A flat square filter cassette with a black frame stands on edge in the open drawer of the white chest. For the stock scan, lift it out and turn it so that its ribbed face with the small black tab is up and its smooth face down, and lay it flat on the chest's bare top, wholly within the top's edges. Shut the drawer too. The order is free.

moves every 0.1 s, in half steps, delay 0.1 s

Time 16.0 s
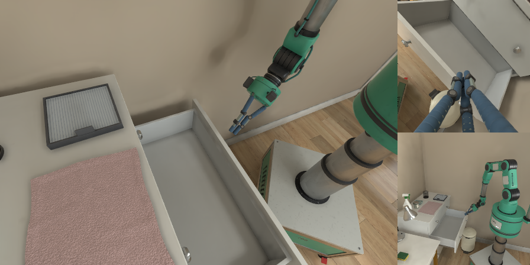C554 R544640358450570449435431468003e598460387

R553592495504494485500
R531594492504496491500
R512592487503498495500
R494580484
R481562485
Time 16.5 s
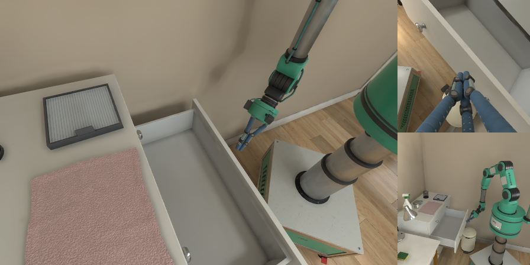C554 R553667355460576449430438463002e592483389

R481536487
R484516490
R484504492
R480500489
R474498487
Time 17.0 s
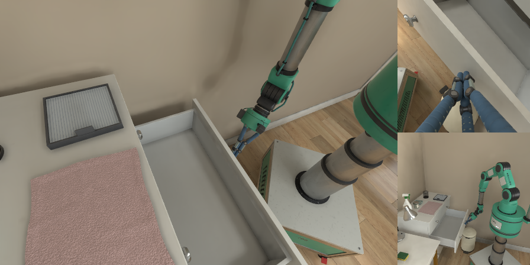C554 R548672352460576450430439463002e589489385

R461498482501502502500
R436498469500504506500
R415498460500504508500
R402498454499504510500
R399498453499504510500e468516448
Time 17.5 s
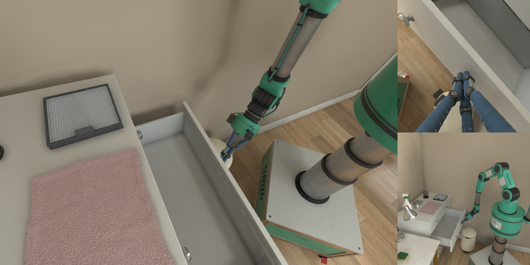C554 R535673344456575452431437465002e586490377

R399496453501504511500
R399496453502504509500
R399494453502506509500
R399494453499506510500
R399494453499504510500
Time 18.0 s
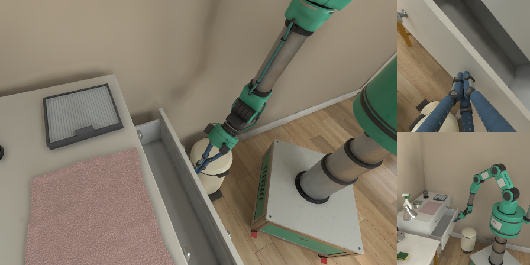C554 R507673330447572455435432467002e578496360

R399494453501504511500
R400492456501506511500
R405492459499506510500
R418492464500504508500
R431492470500502506500
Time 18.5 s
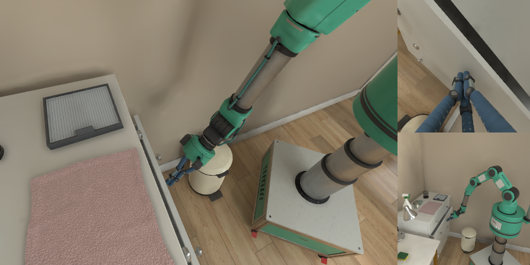C554 R483673318440568459439427469002e574504349

R454494480
R468494488499500504500
R479494493
R481496493
R485496494
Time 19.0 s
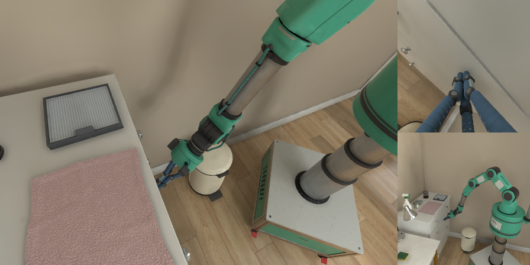C554 R475672314438567459440426469002e573506346

R488498497
R485498494
R481498493
R480498491
R476498490
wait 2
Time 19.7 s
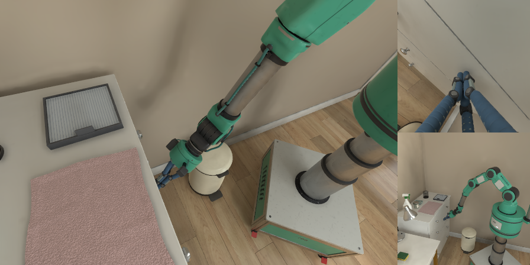C554 R475672314439567459440426469002e573506346

R494496498
R514492510499500502540
R547480527499500502540
R577474538500500500540
R578464541500500500540
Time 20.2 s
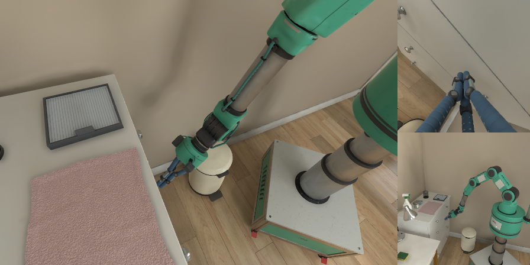C554 R482669318438567459440426469003e575503348

R576460540500500500540
R571460537500500500540
R564464531500500500540
R544476520498500499540
R524486512499500498540
